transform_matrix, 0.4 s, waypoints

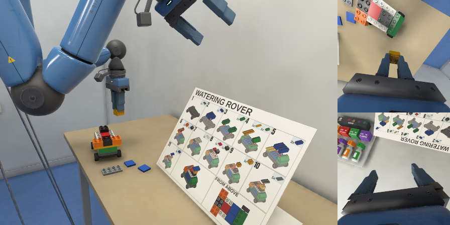R 551 -249 456, 81 -6 -58, -25 86 -44, 94. L 386 192 150, 0 0 -100, -44 90 0, 25. Base. Camera 293 -762 449, 29 90 -32, 95 -30 3
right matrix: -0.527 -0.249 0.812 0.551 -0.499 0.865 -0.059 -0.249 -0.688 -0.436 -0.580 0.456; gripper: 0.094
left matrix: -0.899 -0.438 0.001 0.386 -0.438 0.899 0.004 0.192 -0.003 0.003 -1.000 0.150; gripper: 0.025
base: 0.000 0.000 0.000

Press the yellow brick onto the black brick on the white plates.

left matrix: -0.986 -0.165 0.000 0.333 -0.165 0.986 -0.007 0.129 0.001 -0.007 -1.000 0.149; gripper: 0.000
